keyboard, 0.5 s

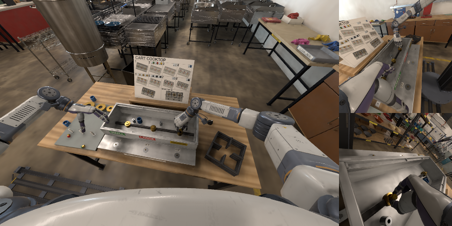R 73 662 376, 1 100 0, -92 1 -39, 2, tips 14 34 124, 17 60 125, 6 44 64, -9 41 57, -21 41 52. L -391 512 316, 23 87 -44, -88 0 -47, 96, tips 15 12 123, 21 -106 124, 4 -106 125, -13 -107 122, -28 -104 102. Base. Head 0 52. Camera 1524, 0 79 62, 100 0 0

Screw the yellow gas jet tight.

R> r1 e14 z11 thumb -3 -23 6 index -1 23 6 middle 0 0 5 ring 0 -1 4 little 0 -1 2
